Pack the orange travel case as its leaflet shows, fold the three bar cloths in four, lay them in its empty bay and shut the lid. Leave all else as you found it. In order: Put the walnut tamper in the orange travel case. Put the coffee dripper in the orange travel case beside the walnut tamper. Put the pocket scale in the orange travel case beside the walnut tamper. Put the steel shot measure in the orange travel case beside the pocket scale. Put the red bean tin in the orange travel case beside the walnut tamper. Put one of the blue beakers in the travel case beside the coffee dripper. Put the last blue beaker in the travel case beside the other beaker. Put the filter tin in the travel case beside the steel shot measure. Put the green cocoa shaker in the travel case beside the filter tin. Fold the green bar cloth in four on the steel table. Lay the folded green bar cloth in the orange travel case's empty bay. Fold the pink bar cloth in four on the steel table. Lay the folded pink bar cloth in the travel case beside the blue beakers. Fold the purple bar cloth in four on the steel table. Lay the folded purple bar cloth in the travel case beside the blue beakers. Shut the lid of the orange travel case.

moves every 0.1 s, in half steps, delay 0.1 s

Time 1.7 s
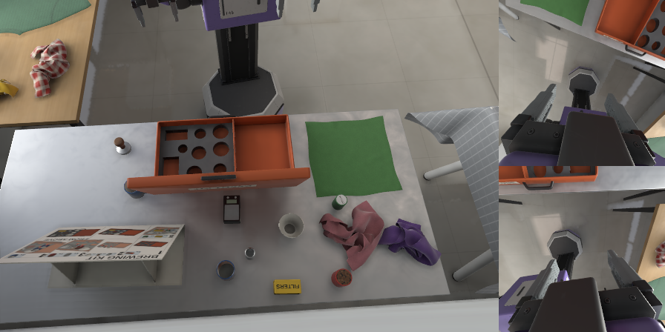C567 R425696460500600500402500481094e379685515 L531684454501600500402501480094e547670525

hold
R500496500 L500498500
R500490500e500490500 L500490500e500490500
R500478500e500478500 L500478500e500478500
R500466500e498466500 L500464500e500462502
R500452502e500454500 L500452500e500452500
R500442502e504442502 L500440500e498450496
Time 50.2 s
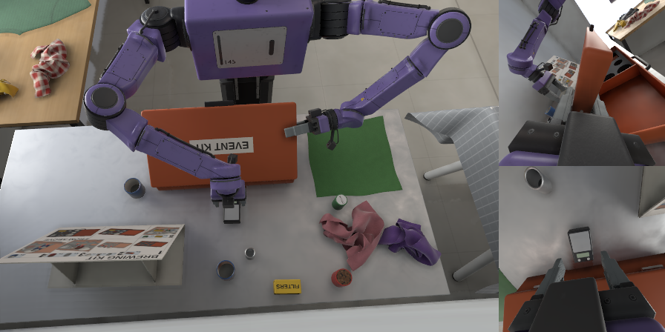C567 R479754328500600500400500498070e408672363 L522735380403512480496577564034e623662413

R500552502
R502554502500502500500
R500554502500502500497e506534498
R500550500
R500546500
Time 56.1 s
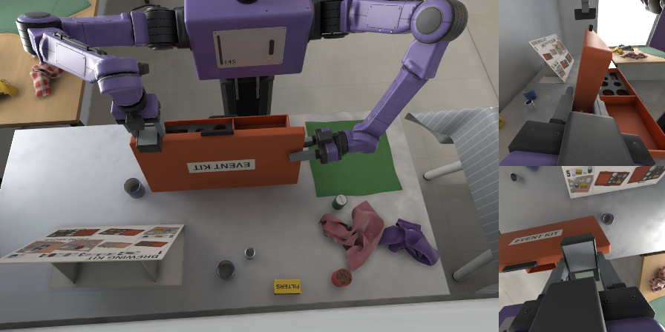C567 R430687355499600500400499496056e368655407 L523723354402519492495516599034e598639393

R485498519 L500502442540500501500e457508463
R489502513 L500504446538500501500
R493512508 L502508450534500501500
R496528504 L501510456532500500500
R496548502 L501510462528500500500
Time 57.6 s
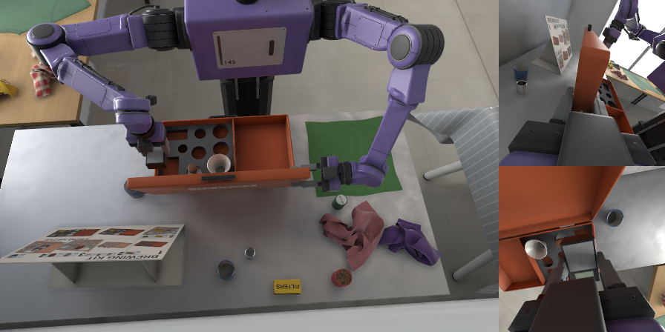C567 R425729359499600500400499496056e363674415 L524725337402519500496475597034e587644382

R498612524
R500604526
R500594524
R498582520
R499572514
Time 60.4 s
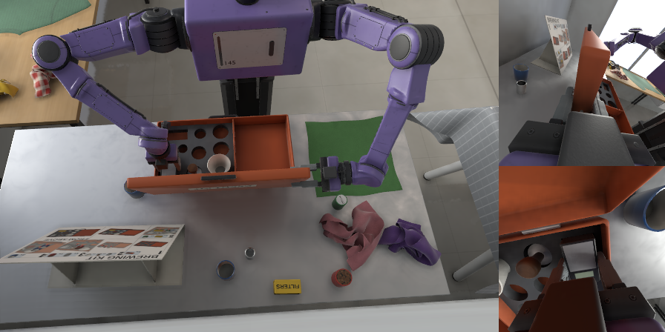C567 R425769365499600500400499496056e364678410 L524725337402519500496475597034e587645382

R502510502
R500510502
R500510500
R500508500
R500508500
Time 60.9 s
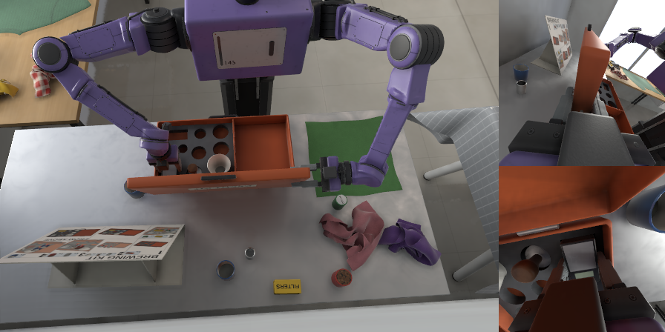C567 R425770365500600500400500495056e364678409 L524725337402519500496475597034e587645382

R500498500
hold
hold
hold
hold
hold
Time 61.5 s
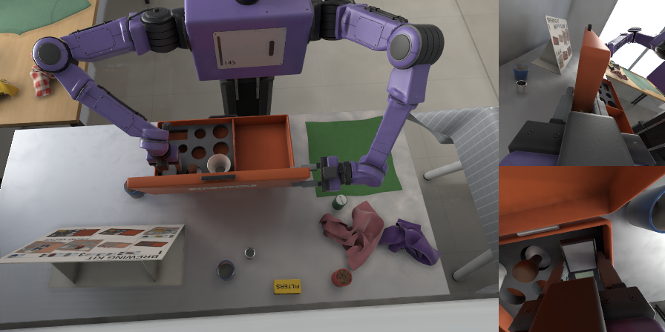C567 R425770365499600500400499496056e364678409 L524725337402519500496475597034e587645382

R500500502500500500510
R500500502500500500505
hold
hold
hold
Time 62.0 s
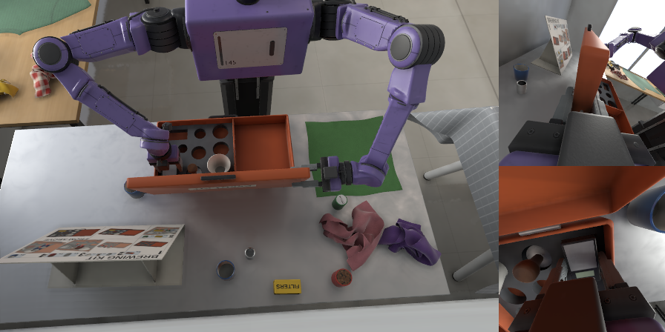C567 R425770365499600500400499496060e364678409 L524725337402519500496475597034e587645382

hold
R498492500
R498482500
R498468500500500498500
R500454498
R502436494
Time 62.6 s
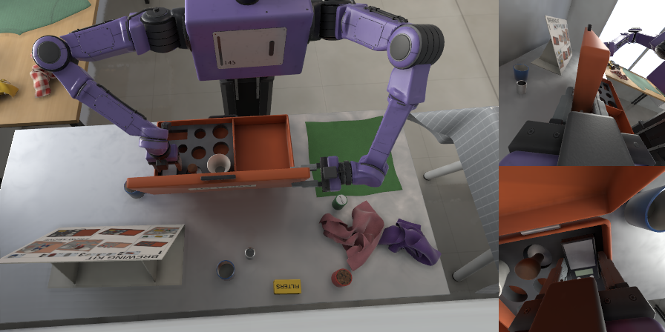C567 R425767365500600500400500496061e363678412 L524725337402519500496475597034e587645382

R505418486
R508404481
R508396477
R510388473500498500500
R512384471
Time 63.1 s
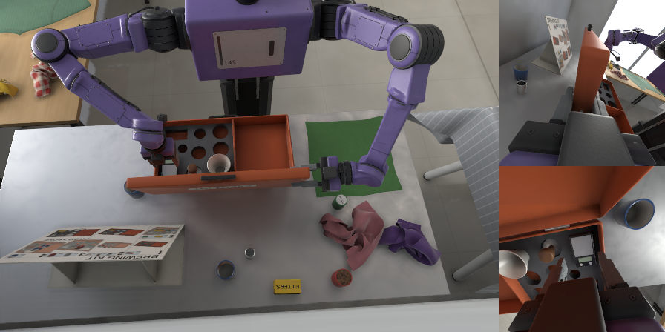C567 R426750362500600500400500496061e363676414 L524725337402519500496475597034e587645382

R516380469498496500500
R516378469498494500500
R518378471498492500500
R520378473498492500500
R520378475498492500500 L499496510492500499500
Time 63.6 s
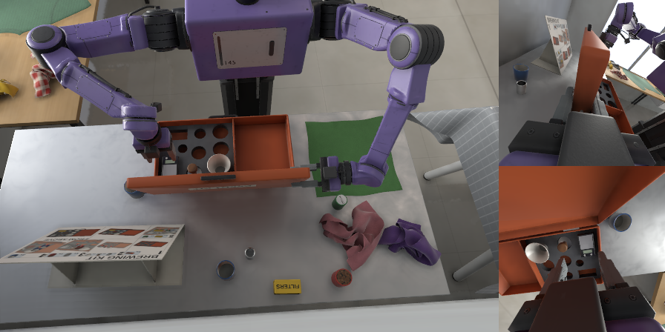C567 R429725356500600498400500492061e365668410 L524725337402519500496475597034e587645382

R520378473496492500500e518450471 L500494520486500499500
R522382474496492500500 L500490532478500500500
R524390474496492500500 L499490540474500500500
R528404470496492500500 L498490548468500500500
R533420464494490500500 L498492550466500499500
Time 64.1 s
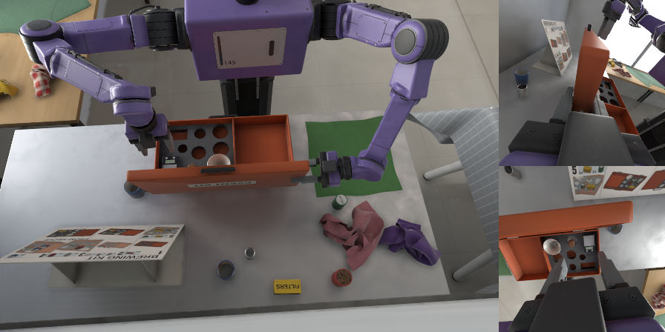C567 R434701350501600496401500486061e369657404 L524724342402519498496487599034e591642386

R539440457492490497500 L500494554462500499500
R544458451492490497497 L500496558460500499500
R548478448492490497500 L499500560458500499500
R552490444490490497500 L499502562456500499500
R555496442490490497500e538486453 L499506564456500499500
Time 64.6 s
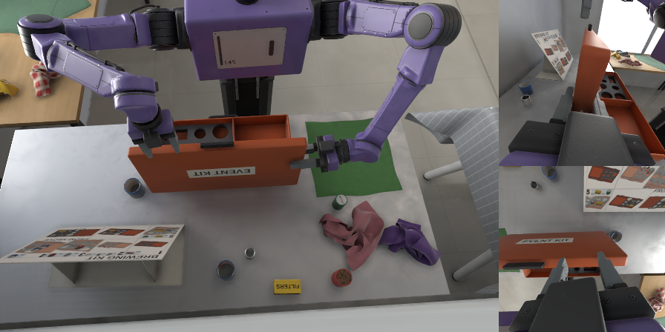C567 R442691341502600492402501479058e377649396 L523723353402519492495515599034e599640394

R555500440490492497500e538492453 L499510564454500498500
R555500440488492497500 L499516564456500499500
R555500440488490497497 L499518562456500499500
R555500442488490497500 L498522558456500499500e557544538
R553502442490490497500 L498524556458500499500e557550538
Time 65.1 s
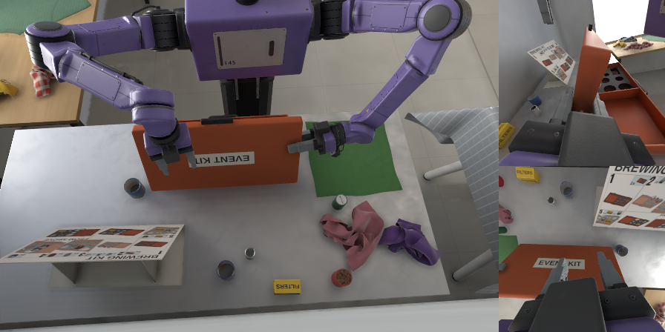C567 R453690329505599485404501473055e385646387 L523726366403518486496545589034e610645402

R555502442490490497500 L498526550460500499500
R555504442490490497500 L500528546462500499500
R552514444490492497500 L499528540464500499500
R552522446492492497500e541514459 L499528536468500500500
R552536452494494498500 L500526532472500498500
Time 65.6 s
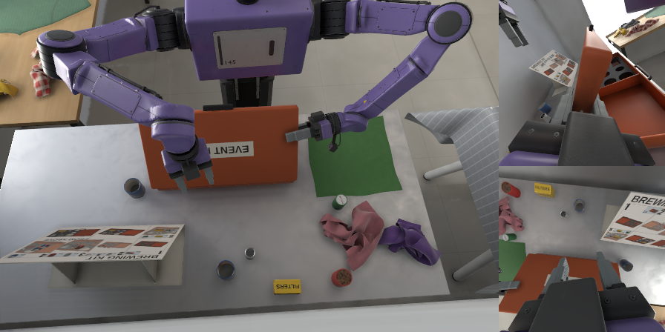C567 R465691317508598480406500467055e395646378 L522731376403514482496568573034e619656409

R550548456494494498500 L500522526478500498500
R549560460 L501514516484500499500
R547570463496496500500
R549574466498496500500e541534463 L500502502
R547578467e543538463
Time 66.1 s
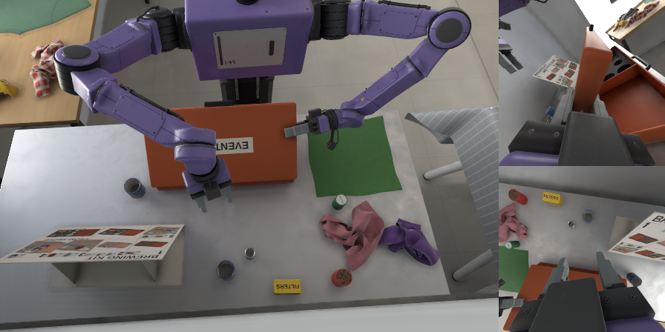C567 R475702309509597477407500463055e404650371 L522735380403512480497577564034e622661412

R549578468500496500500e545540465
R547580467e547538467
R542580469e544542469
R538580471498498500500e540542473
R530582474
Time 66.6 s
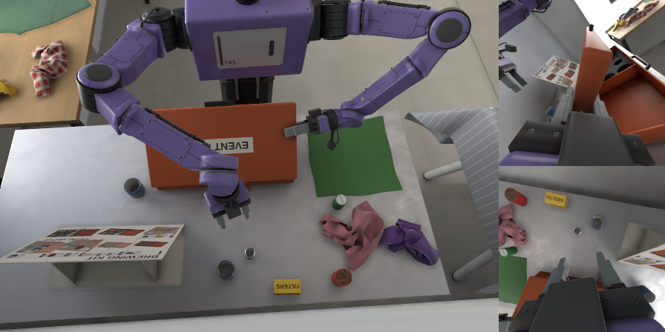C567 R485717303509597478408500461055e414659364 L522735380403512480497577564034e622661412

R524582478
R515584481
R511584483
R507584485e517544489
R507582486e517550489
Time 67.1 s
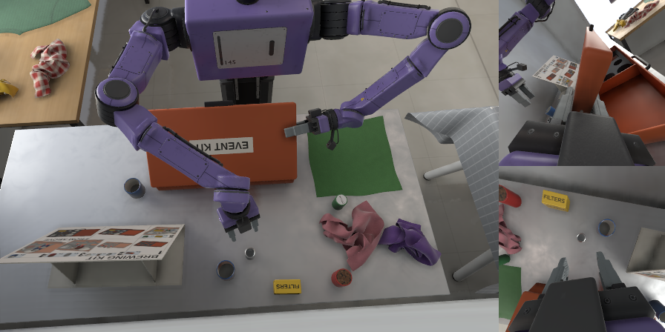C567 R490734298510597477408500460055e419666361 L522735380403512480497577564034e622661412

R507574488e517544491
R507564490
R505550490
R502536494
R500522496
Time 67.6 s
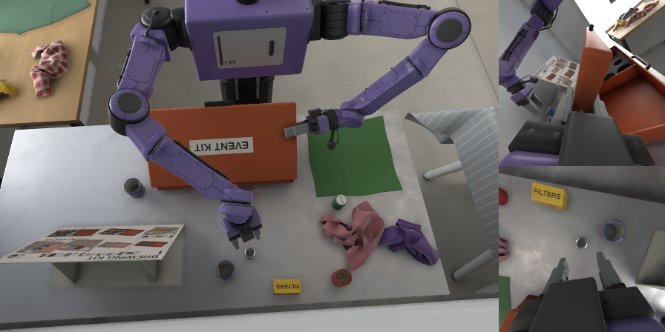C567 R491748296510597477408500460055e423673359 L522735380403512480497577564034e622661412

R500510498500498500500
hold
R500500500
hold
hold
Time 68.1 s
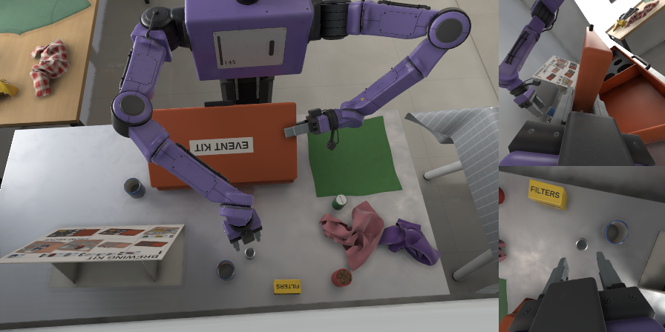C567 R491750296510597477408500460055e423674359 L522735380403512480497577564034e622661412

R500506498500500500497
R502514496500500500495
R503526492
R503536490
R505548486
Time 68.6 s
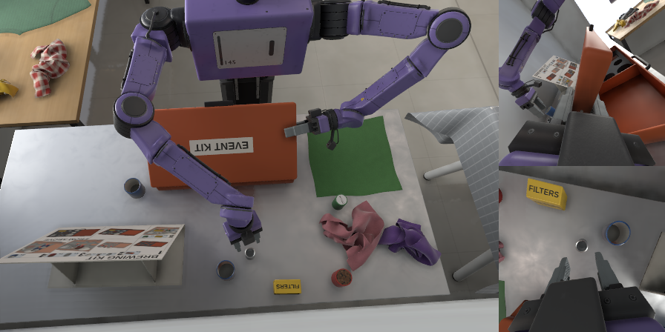C567 R492753295510597477408500460050e425676359 L522735380403512480497577564034e622661412

R507556486e524538498
R507558485e526544498
R505558486
R505554486
R503548488
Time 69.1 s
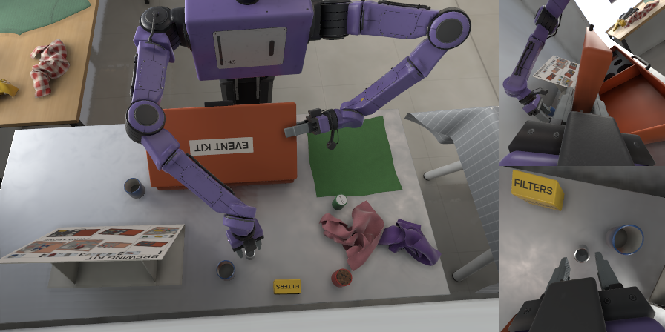C567 R493765292510597478408500460050e430684359 L522735380403512480497577564034e622661412

R503538490
R503530492
R502522494
R500516496
R502510498
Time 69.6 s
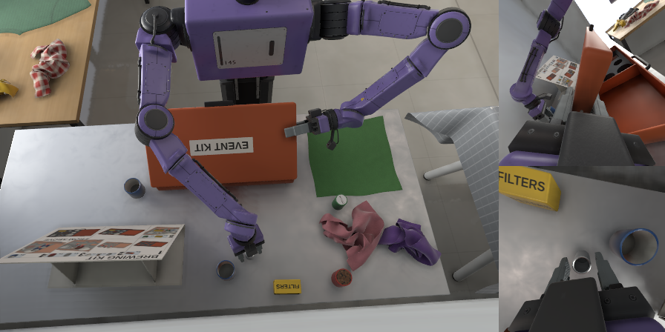C567 R493771290510597477408500460050e434688359 L522735380403512480497577564034e622661412

hold
hold
hold
R500500500500500500495
hold
R500500500500500500495
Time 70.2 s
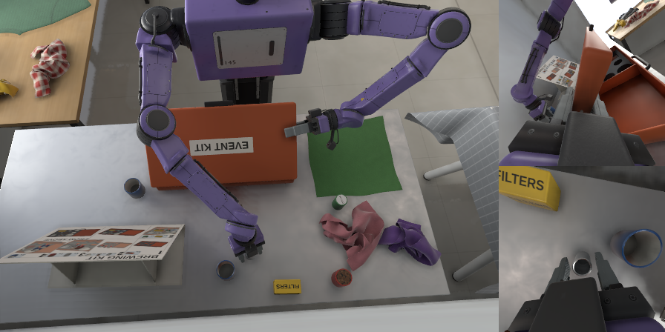C567 R494772290510597477408500460045e434688359 L522735380403512480497577564034e622661412

hold
R498500500500500500495
hold
R498500500500500500495
hold
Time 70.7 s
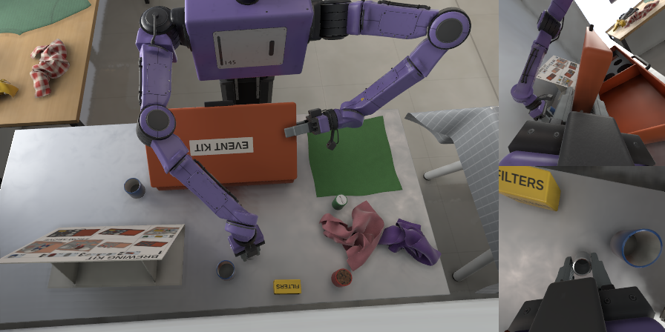C567 R494772290510597477408500460031e434688359 L522735380403512480497577564034e622661412

R500500500500500500495
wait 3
R500486502
R498472504
R495450508
R491434513500498500500e464462497
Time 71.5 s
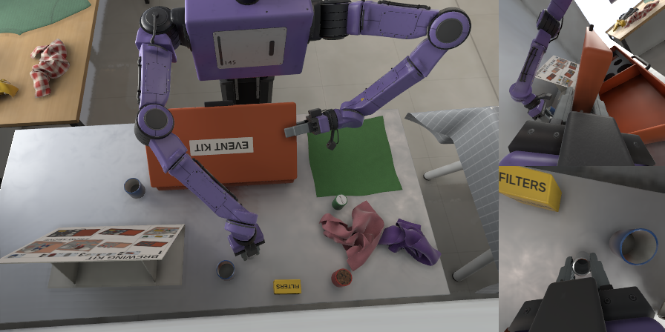C567 R493768291510597477409500460031e432685359 L522735380403512480497577564034e622661412

R487412519500494500500e450452500
R482398525502488500500
R480388531502482500500
R475386534502478500500
R473386538502474500500e434442519
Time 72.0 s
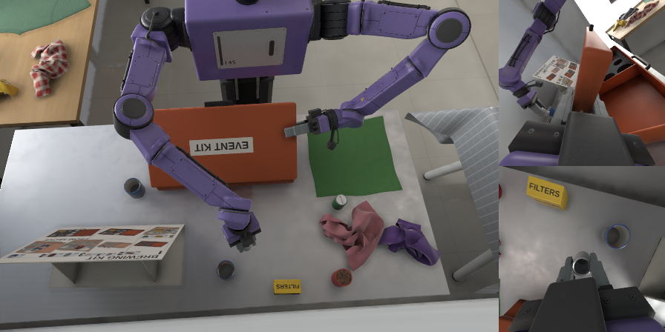C567 R490748296512597478412500452031e421674360 L522735380403512480497577564034e622661412

R471386540500472500500e432450523
R469386542500470500500e436454525
R469386542500470500500e442452528
R467388542502470500500e446456530
R467390544502468500500e450460530
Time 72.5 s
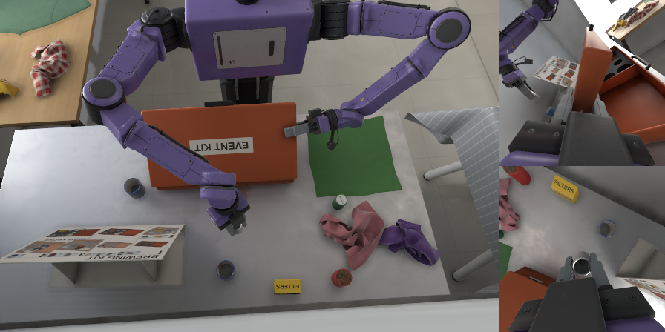C567 R483725304516597480424500436031e408664365 L522735380403512480497577564034e622661412

R462396545502468500500e449466532
R458402549502466500500e447470536 L500498498502500500500
R450412550502464500500e443478540 L501492492508500501500
R444420554502460500500e441482544 L499486486514500501500
R437430557500458500500e438492545 L500480476522500500500
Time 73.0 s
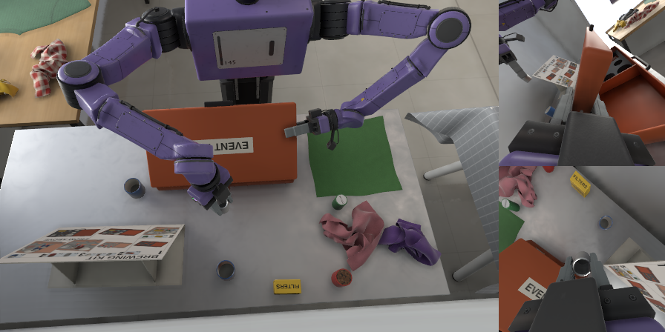C567 R474705314521597485441500419031e396658372 L522734379403513481497575566034e621660411

R431436561500456500500 L500476470526500500500
R429440563500456500500 L499472464532500500500
R427444563502456500500 L499470460534500501500
R429446563502454500500 L500470454538500501500
R431450563502454502500 L500472450540500501500
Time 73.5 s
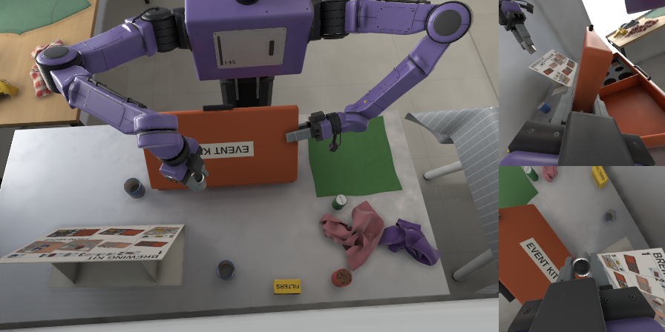C567 R460693326524597492468500405031e383657383 L523729372403516484497559581034e615650406

R435454565502454502500 L500474444542500501500
R443462566502456500500 L501476440544500501500
R449472564502456500500 L501480438546500502500
R457482565500456500500e467520540 L501482436546500502500
R463490565500454500500 L501488436546500502500
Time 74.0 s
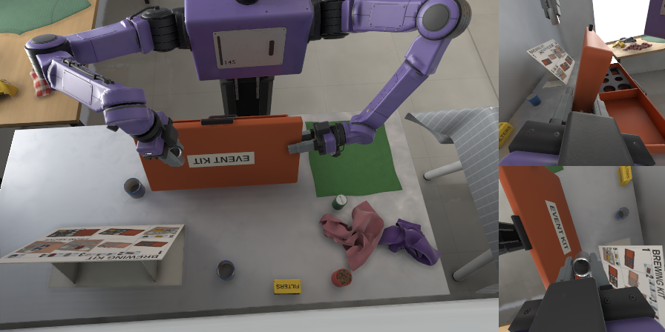C567 R448686339525597499499500400031e375659392 L523724361402519489496531595034e603641398

R467496566502454500500 L501492436546500502500e453492460
R467498566502454500500 L501496436544500501500
R469500566502456500500 L501498438542500501500
R469500566500456500500 L500502442540500501500
R469502566500456500500 L500506448538500501500
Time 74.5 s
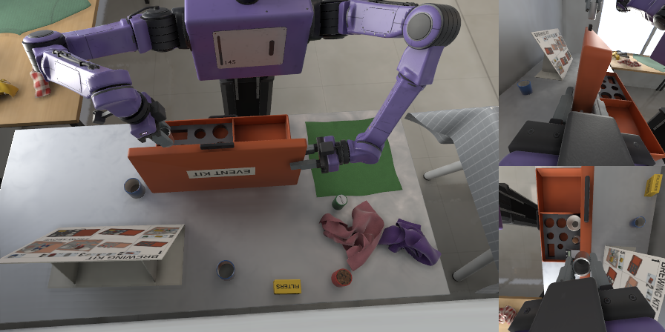C567 R441685352524597507530499405031e369663400 L524723348402520496496501600034e594640389

R471510564502456500500 L500508452534500501500
R475522558502456500500 L501510456532500500500
R480540551502458500500 L501510460528500500500
R483560543500460500500 L501508466524498502500
R489582537500462500500 L500506478
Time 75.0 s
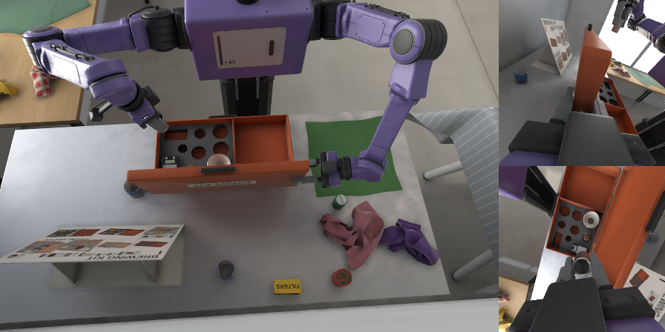C567 R436691364521597514557500418031e365667408 L524725338402519500496478598034e587643382

R492598529500464500500
R496610526500466500500 L500500498502500500500
R496616522500468500500
R498620522500470500500
R498620522500472500500
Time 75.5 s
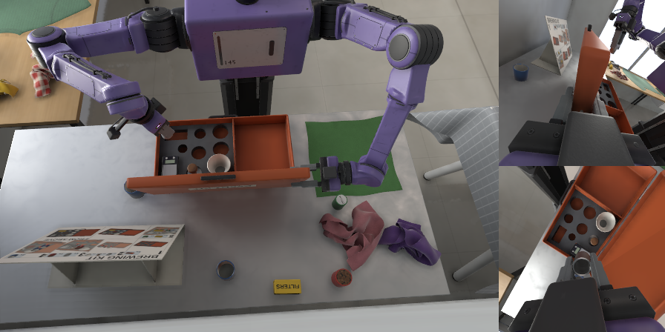C567 R435713369517597519575500434031e363673413 L524725337402519500496475597034e586644382

R498618526500476500500
R498616528498480500500
R498614530498486500500
R497608534
R499600536
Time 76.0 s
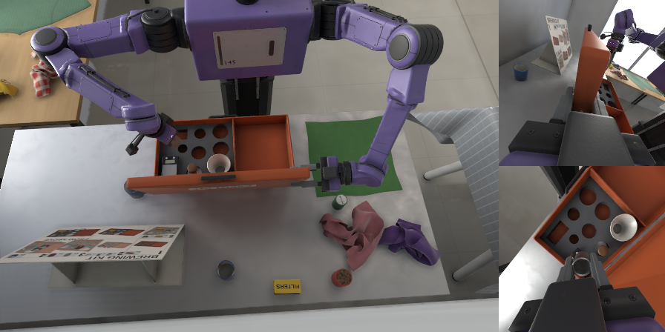C567 R434737374514597521583500444031e362678416 L524725337402519500496475597034e586644382

R499592538500498500500
R499580538
R499572536
R498562532
R498556528
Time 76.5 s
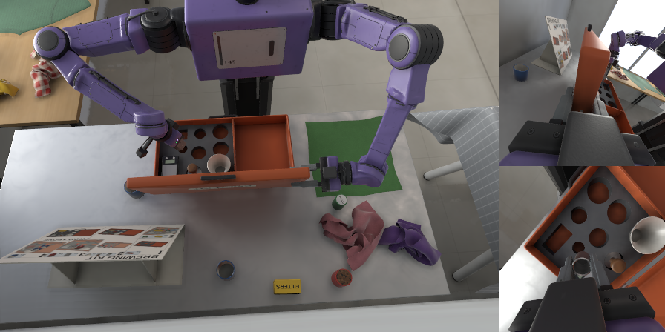C567 R434754382514597521584500445031e362680419 L524725337402519500496475597034e586644382

R498546520
R501538514
R499528508
R500520504
hold
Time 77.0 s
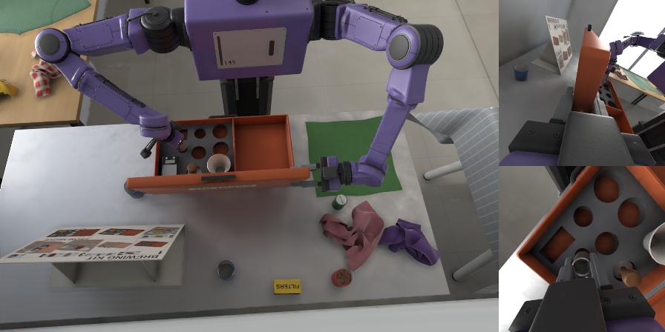C567 R434762385514597521584500445031e362681419 L524725337402519500496475597034e586644382

hold
hold
R500500500
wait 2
R502500502
R504502504
R504506504
R502508504
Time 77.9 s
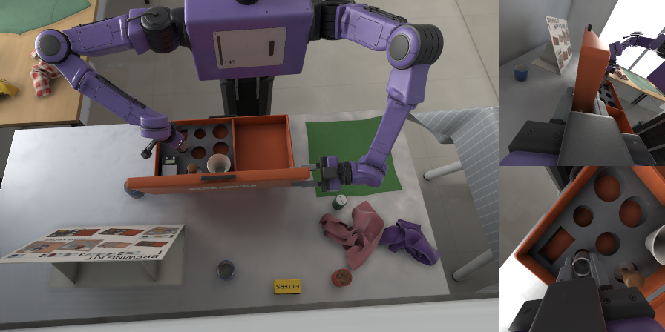C567 R434763385514597521584500445031e362681419 L524725337402519500496475597034e586644382

R500510502
R500510502
R500510500
R500510500
R500510500
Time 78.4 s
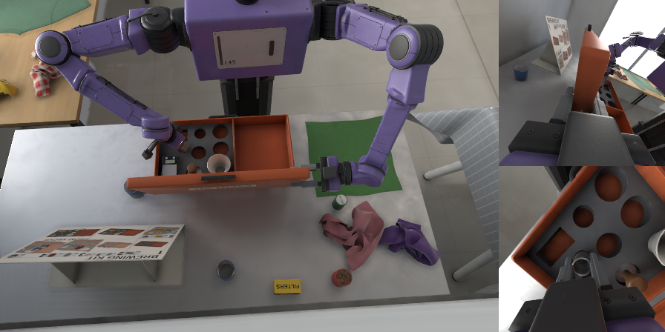C567 R434765385514597521584500445031e362681418 L524725337402519500496475597034e586644382

R500510500
R500510500
R500510500
R500512502
R500512502
